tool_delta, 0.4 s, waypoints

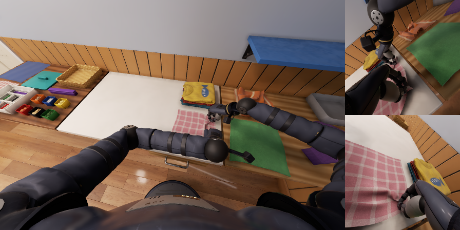R 231 563 384, 1 100 -1, -68 2 74, 0, tips 16 41 123, 17 52 124, 6 45 62, -10 43 56, -22 42 51. L 197 532 220, 8 100 1, -35 4 -94, 0, tips 17 -44 122, 24 -56 125, 6 -51 123, -11 -43 56, -22 -42 51. Base. Head 0 53. Camera 1377, 0 80 60, 100 0 0

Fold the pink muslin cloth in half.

R502500495500500500500t502516494i502486494m500500501r500500500l501499501 L500500500500500500501t501486494i498510497m500506497r500500500l500500500 B500500500
